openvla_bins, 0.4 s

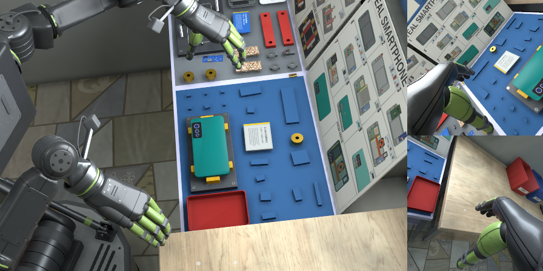R -126 162 1266, 10 61 78, 95 17 -25, 96, tips 15 -12 123, 21 106 124, 4 106 125, -13 107 122, -28 104 102. L 24 -173 1544, 10 61 79, -95 -17 25, 96, tips 15 12 123, 21 -106 124, 4 -106 125, -13 -107 122, -28 -104 102. Base. Camera 1264, -9 -61 -79

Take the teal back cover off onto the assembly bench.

130 132 127 129 128 128 255 128 128 128 128 128 128 128 128 128 128 128 128 128 128 128 129 131 126 129 128 128 255 128 128 128 128 128 128 128 128 128 128 128 128 128 128 128 177 81 140
